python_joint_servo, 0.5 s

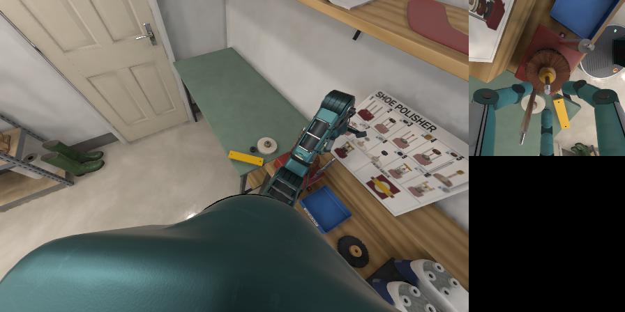R joints 21 42 99 -16 -103 -164, 548 -209 274, 0 0 -100, -69 72 0, 50, tips 0 -33 152, 29 17 153, -29 17 153. Torso joints 701. Camera 95 19 800, 49 14 -86, 27 -96 0
arm.servo_j([0.362, 0.732, 1.724, -0.283, -1.795, -2.857])
arm.gripper.move(0.050)
arm.move_thumb(0.000, -0.033, 0.152)
arm.move_index(0.029, 0.017, 0.153)
arm.move_middle(-0.029, 0.017, 0.153)
torso.move(0.701)

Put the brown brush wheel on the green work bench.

arm.servo_j([0.360, 0.584, 1.635, -0.281, -1.566, -2.790])
arm.move_thumb(0.000, -0.032, 0.152)
arm.move_middle(-0.028, 0.017, 0.153)
